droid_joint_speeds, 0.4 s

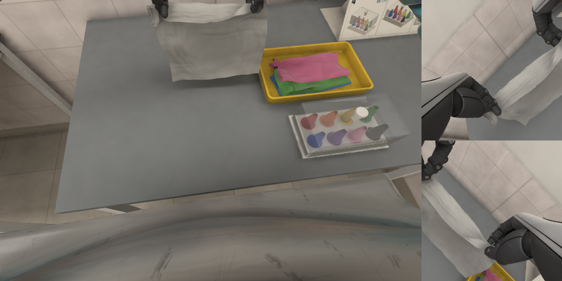R joints 80 36 -55 114 55 -104 59, 500 -154 290, -5 -1 -100, 100 4 -5, 0, tips 16 52 121, 20 67 124, 4 66 124. L joints 91 17 -68 102 54 -103 70, 503 28 298, -5 1 -100, -100 6 5, 0, tips 11 -62 119, 20 -46 121, 4 -73 124. Torso joints 334. Base. Head -9 66. Camera 118 -8 547, 40 -6 -91, -15 -99 0

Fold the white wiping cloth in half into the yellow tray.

[0.00, 0.00, 0.00, 0.00, 0.00, 0.00, 0.00, 1.00, 0.000, 0.000, 0.000, 0.000, 0.000, 0.000, 0.000, 0.000, 0.000, 0.00, 0.00, 0.00, 0.00, 0.00, 0.00, 0.00, 1.00, 0.000, 0.000, 0.000, 0.000, 0.000, 0.000, 0.000, 0.000, 0.000, 0.000, 0.001, -0.297, 0.017, 0.00, 0.00]
